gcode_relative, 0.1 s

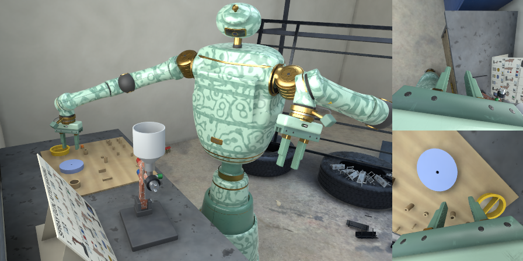R 470 -590 82, 1 0 -100, 53 -85 1, 50. L 415 404 332, 34 0 -94, 72 -64 26, 34. Base. Camera 1146 648 708, -74 -56 -37, -62 79 4

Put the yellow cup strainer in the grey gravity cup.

M100 (base) 1.3 -21.4 0.1
